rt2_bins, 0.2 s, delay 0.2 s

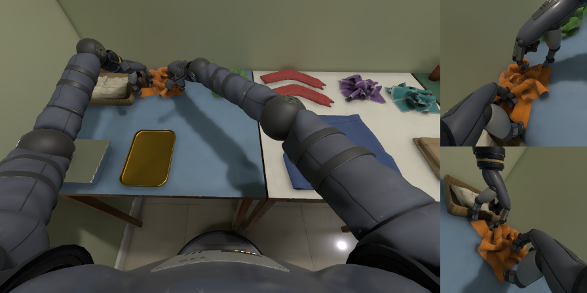R 734 179 35, 28 24 -93, 71 59 37, 40, tips 15 19 124, 23 74 125, 6 74 125, -10 40 66, -21 39 60. L 720 310 29, 0 0 -100, -88 47 0, 38, tips 15 -20 124, 24 -73 125, 6 -73 125, -10 -40 66, -22 -39 59. Base. Head 0 57. Camera 120 0 515, 54 0 -84, 0 -100 0

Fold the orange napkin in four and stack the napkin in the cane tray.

0 128 128 125 128 128 128 147 128 128 128 128 128 128 128 128 128 128 128 128 128 128 128 128 128 125 128 128 128 153 128 128 128 128 128 128 128 128 128 128 128 128 128 128 128 128 128 128 128 128
